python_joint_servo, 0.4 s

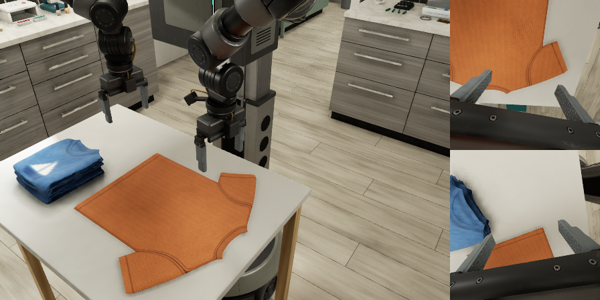R joints 100 6 -112 135 -68 -7 134, 331 -88 141, 0 0 -100, -99 14 0, 110. L joints 115 30 -141 144 -49 -15 91, 334 262 142, 0 0 -100, -99 14 0, 110. Torso joints 815. Base. Camera 930 743 702, -64 -50 -58, -62 79 0
right.servo_j([1.751, 0.104, -1.952, 2.350, -1.184, -0.122, 2.332])
right.gripper.move(0.110)
left.servo_j([2.005, 0.520, -2.464, 2.511, -0.855, -0.255, 1.583])
left.gripper.move(0.110)
torso.move(0.815)
base.move(0.000, 0.000, 0.000)

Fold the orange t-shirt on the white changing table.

right.servo_j([1.751, 0.104, -1.952, 2.354, -1.184, -0.124, 2.335])
left.servo_j([1.996, 0.529, -2.442, 2.512, -0.877, -0.251, 1.589])
base.move(0.015, 0.001, 0.086)
